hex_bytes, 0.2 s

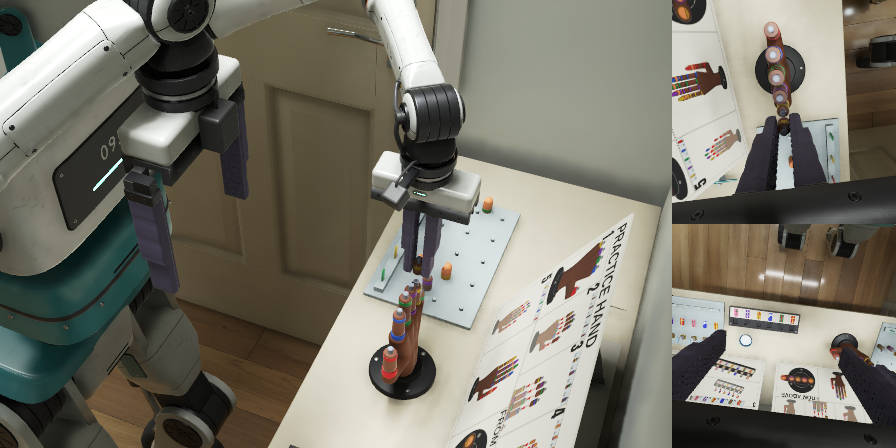R -134 617 616, 0 100 0, 40 0 92, 128. L 108 897 830, 0 100 1, -92 0 39, 14. Base. Camera 1094, 0 70 71, 100 1 0

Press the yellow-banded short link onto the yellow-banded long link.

80080080080080080000084480080B800800800FFF800800800
